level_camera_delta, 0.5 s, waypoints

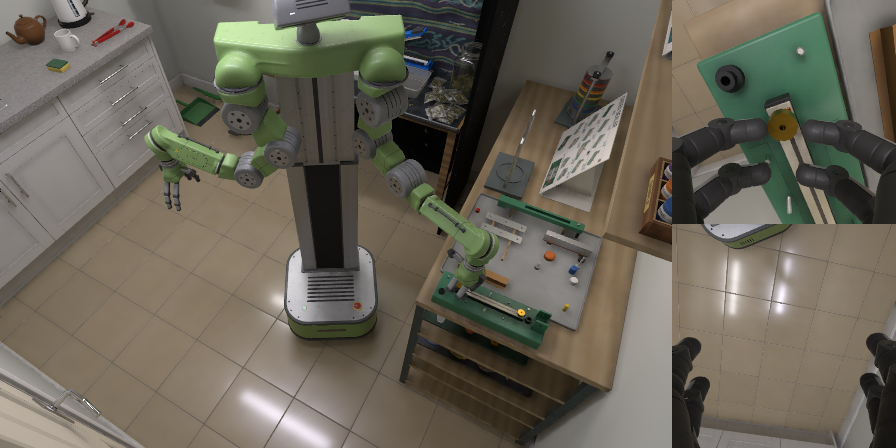R -608 1198 1105, 0 100 0, -29 0 -96, 126, tips 18 -74 147, 18 74 147, -18 74 147, -18 -74 147. L 366 1264 710, 0 100 0, 79 0 62, 23, tips 19 19 130, 18 -19 131, -18 -17 129, -18 17 129. Base. Camera 1341, -3 79 62, 100 4 0

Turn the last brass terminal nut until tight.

R500500500500500500500r500500500 L505500518500365500499t500500500i500501500m500499501r500501502 B500500500
